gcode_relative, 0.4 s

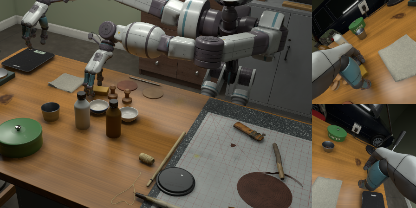R 694 -698 1110, 0 1 -100, 97 -26 0, 26, tips 22 26 153, 22 90 155, 8 55 93. L 645 -444 938, 0 0 -100, -100 -6 0, 72, tips 21 -12 153, 30 -104 155, 6 -104 155. Camera 1947 360 1840, -78 -31 -54, -40 91 6

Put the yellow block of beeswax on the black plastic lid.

T1 G91 G1 X0.0 Y0.0 Z0.0 A0.0 B0.0 C0.0 S26.0
T2 G91 G1 X-2.1 Y16.2 Z-0.8 A-0.1 B0.0 C9.1 S72.5
